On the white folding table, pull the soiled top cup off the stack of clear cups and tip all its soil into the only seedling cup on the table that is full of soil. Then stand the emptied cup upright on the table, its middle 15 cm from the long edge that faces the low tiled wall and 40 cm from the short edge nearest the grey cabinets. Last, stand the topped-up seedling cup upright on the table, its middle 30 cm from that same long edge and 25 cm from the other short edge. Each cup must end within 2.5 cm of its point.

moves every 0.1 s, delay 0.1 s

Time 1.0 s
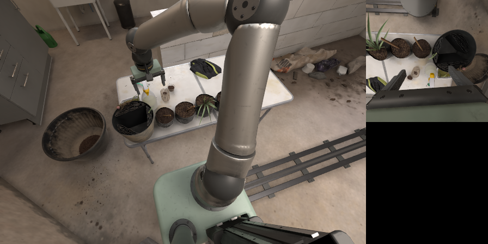C560 R462634371498600505409500459110e530534324

hold
B500495500
B500483500
B500467500
B500454500
B500448500
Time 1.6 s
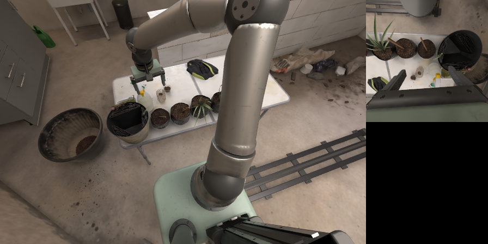C560 R462634371498600505409501459110e528534323

B500449500
B500457500
B500471500
B500487500
hold
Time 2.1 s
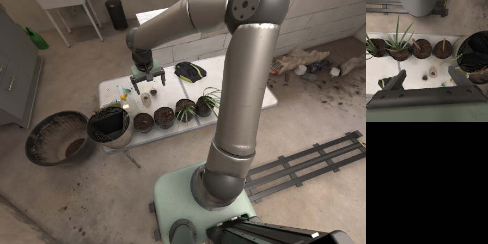C560 R462634371498600505409500459110e529534323

hold
hold
hold
hold
R498501504499503502500
R496503508497507504500
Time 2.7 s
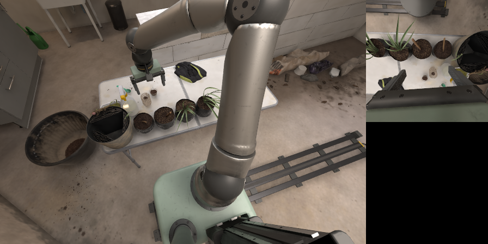C560 R462634371498600505409500459110e530534324

R495506513496511506500
R493507516495514508497
R493507517493514509500
R493507516492514509500
R493508515492514509500
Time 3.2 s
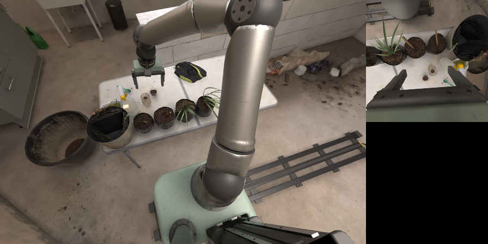C560 R459637378486599498403486479107e533539331

R493508515491513509497
R494508515491513509500
R494509515490513509500
R493509514490512509500
R493510514489512508500
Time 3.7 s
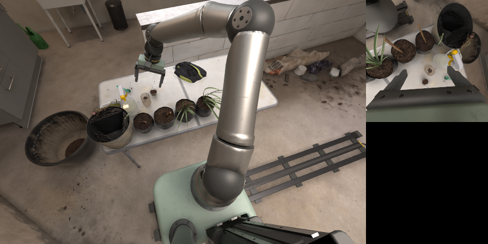C560 R455641387467594487406468508104e538550341

R494510513488511508500
R495511513488511508496
R495512513488511508500
R494512512488511508500
R494513513487510508500
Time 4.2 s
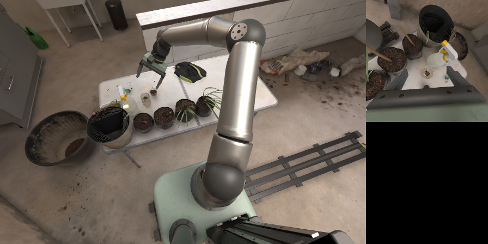C560 R452647394449583476416459537100e542565350

R495513512486509507497
R495514512485509507500
R495514512485508507500
R496515512486508507500
R495516511485508507497
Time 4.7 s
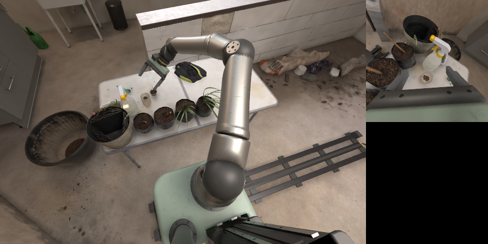C560 R449654401433566466431462561097e544583358

R496516511484507507507
R496518512484506506500
R497519511484506506500
R498520510484505506497
R498521510484505506507
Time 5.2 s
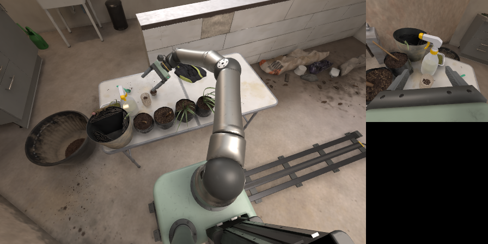C560 R447664408421545458444476579094e541604363

R496524509484504506504
R494529507484503506500
R492532503485503506500
R492528499490502504500
R494520497495501502500
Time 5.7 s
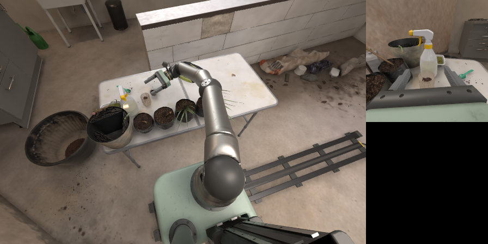C560 R445678412414522454452495587088e527630362

R496510498
R499503500499500500503
hold
R500500500500500500495
hold
